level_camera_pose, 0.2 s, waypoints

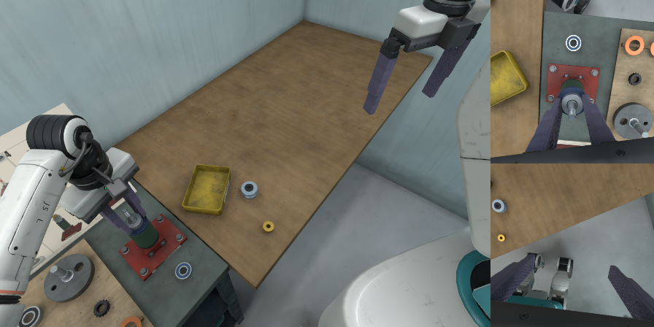R 289 342 428, 0 100 0, 95 0 31, 128. L -275 511 264, 0 100 0, -45 0 -89, 35. Base. Camera 658, -4 78 63, 100 6 0
R572586357500600500595500531128 L431628316500600500455500411035 B500500500

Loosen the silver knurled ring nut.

L431627316500600500498500400025
